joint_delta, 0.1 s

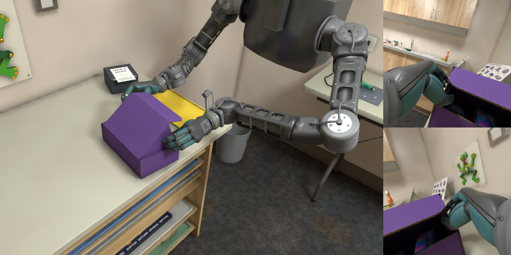R joints 4 31 -27 117 -32 -45 112, 591 -183 917, 75 44 -50, 64 -66 40, 9, tips 18 40 122, 21 69 126, 4 59 124, -13 58 122. L joints 60 33 -93 108 -24 -76 151, 594 25 919, 71 -50 -49, -69 -61 -38, 32, tips 16 -25 124, 21 -74 125, 4 -70 125, -12 -70 121. Torso joints 315. Base. Camera 1106 613 1577, -57 -55 -61, -73 67 8

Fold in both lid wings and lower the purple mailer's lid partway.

R500501499499501502499491t499504499i500493498m500500500r500499500 L500530504557503477485499t499501500i500504500m500500500r500500500 B500500500
